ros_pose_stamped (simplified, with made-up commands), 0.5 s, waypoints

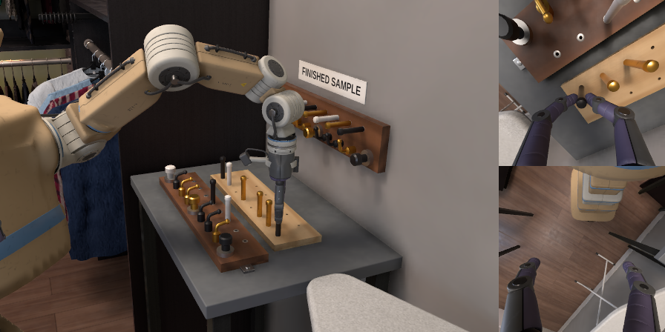R 324 -123 1105, 0 0 -100, 0 100 0, 126, tips 0 -74 146, 0 74 147. L 391 514 927, 0 0 -100, -51 86 0, 9, tips 0 12 146, 0 -13 147. Base. Camera 919 -323 1423, -55 75 -36, 81 59 1
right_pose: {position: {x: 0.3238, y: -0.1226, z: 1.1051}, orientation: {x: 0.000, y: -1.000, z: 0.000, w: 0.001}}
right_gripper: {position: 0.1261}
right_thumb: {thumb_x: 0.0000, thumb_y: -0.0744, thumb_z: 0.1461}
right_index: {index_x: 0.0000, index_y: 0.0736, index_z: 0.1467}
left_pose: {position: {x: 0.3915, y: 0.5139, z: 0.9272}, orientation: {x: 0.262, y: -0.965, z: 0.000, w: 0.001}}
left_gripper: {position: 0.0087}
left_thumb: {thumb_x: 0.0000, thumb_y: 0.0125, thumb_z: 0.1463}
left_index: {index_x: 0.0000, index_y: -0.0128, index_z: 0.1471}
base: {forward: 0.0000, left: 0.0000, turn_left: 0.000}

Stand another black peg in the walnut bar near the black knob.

right_pose: {position: {x: 0.3239, y: -0.1226, z: 1.1051}, orientation: {x: 0.000, y: -1.000, z: -0.001, w: 0.001}}
left_pose: {position: {x: 0.3917, y: 0.5132, z: 0.9341}, orientation: {x: 0.262, y: -0.965, z: 0.000, w: 0.001}}
left_gripper: {position: 0.0000}
left_thumb: {thumb_x: 0.0000, thumb_y: -0.0046, thumb_z: 0.1373}
left_index: {index_x: 0.0000, index_y: 0.0122, index_z: 0.1333}
